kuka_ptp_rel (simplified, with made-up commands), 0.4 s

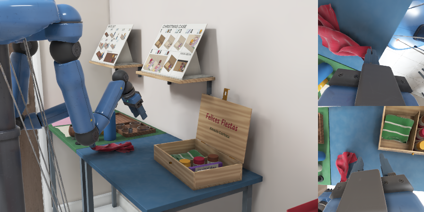R joints -22 9 127 -10 -107 14, 506 -86 230, 49 2 -87, 5 -100 0, 50. L joints -16 -17 125 2 -96 -71, 350 127 58, 17 -9 -98, -98 -5 -17, 2. Torso joints 730. Base. Camera -522 -1534 662, 61 77 -21, 78 -62 -1

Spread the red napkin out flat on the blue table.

R: PTP_REL {A1 -0.07, A2 -0.03, A3 0.10, A4 -0.06, A5 -0.05, A6 0.03}
L: PTP_REL {A1 -0.30, A2 -0.92, A3 -0.40, A4 -0.29, A5 0.62, A6 0.26}
L: GRIP(0.0)
